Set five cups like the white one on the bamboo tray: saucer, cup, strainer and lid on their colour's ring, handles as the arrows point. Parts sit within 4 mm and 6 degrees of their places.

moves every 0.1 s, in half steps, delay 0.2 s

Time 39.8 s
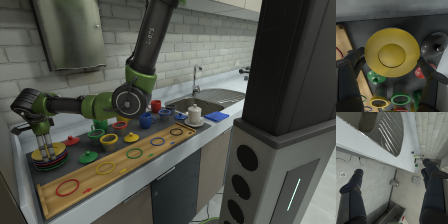C523 R627556511517552584511415551126t500425646i512574647m488574647e603542394 L377600390500600500443500582110t500563646i512436647m488436647e473538368

L503496500
L503486500t500483502i500516502m500515502
L506474499
L518462496
L542458491
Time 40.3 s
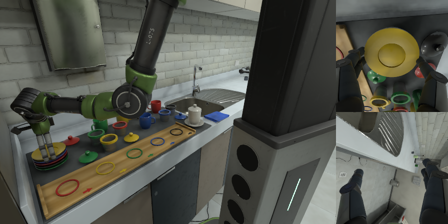C523 R627556511517552584511415551126t500425646i512574647m488574647e603542394 L377599390500600500443500582108t500563646i512438647m488438647e473538368

L579466484
L614480477
L642492473
L657498469
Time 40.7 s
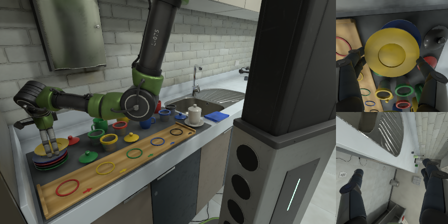C523 R626556511517552584511415551126t500425646i512574647m488574647e603542394 L387593389499600500443499582108t500563646i512438647m488438647e484541367

L663506469
L661520467
L653542469500500497500
R501500498 L639560474
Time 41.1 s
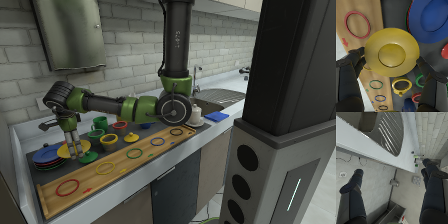C523 R627556511517552584511415551126t500425646i512574647m488574647e603542394 L411593384499600500443499582108t500563646i512438647m488438647e504543366

L610560479
L576548484
L542528491
L518514496
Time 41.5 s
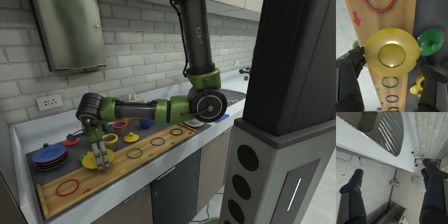C523 R627556511517552584511415551126t500425646i512574647m488574647e603542394 L433602380500600500443500582108t500563646i512438647m488438647e527540366

hold
hold
hold
hold
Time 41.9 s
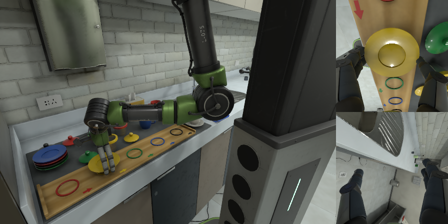C523 R627556511517552584511415551126t500425646i512574647m488574647e603542394 L436605380500600500443500582108t500563646i512438647m488438647e532539366

hold
hold
L498500499
L497500498
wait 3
L501506498
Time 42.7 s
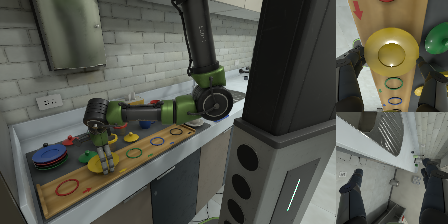C523 R627556511517552584511415551126t500425646i512574647m488574647e603542394 L436605380500600500443500582108t500563646i512438647m488438647e531539366

L503514500
L503518500
L501516498t500487501i500511501m500510501
L501512498t500496501i500504501m500503501
L501508498t500501500i500499500m500499500
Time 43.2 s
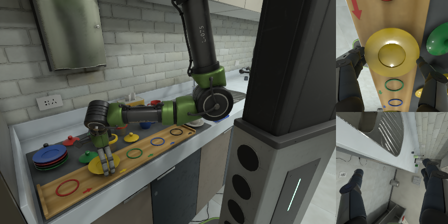C523 R627556511517552584511415551126t500425646i512574647m488574647e603542394 L436608380500600500443500582108t500563646i512438647m488438647e531539366

Lt500502500i500498500m500498500
L501500498t500503500i500497500m500497500
Lt500504500i500496500m500496500
L501494498
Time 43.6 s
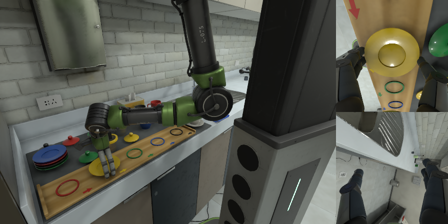C523 R627556511517552584511415551126t500425646i512574647m488574647e603542394 L436609380500600500443500582112t500565646i512436647m488436647e531539366

L498484499t500507500i500493500m500493500
L496472499t500506500
L478452503499502502500t500505500
L455438507500504500500i500499500m500499500
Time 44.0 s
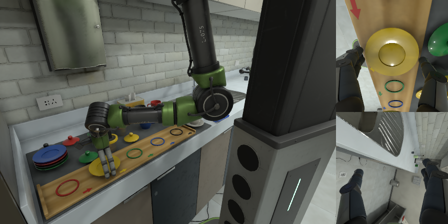C523 R627556511517552584511415551126t500425646i512574647m488574647e603542394 L436607380500600500443500582126t500573646i512427647m488428647e531539366

L418438514500506500500m500499500
L386452520500510500500
L359472525500512500500
L347486529500512500500
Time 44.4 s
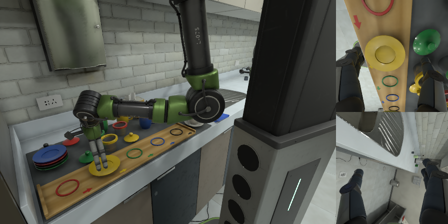C523 R627556511517552584511415551126t500425646i512574647m488574647e603542394 L425597382500600500446500584126t500575646i512426647m488426647e520542366

L341494529500512500500
L344496529500514500500
L353496528502514501500
L368496524502512501500
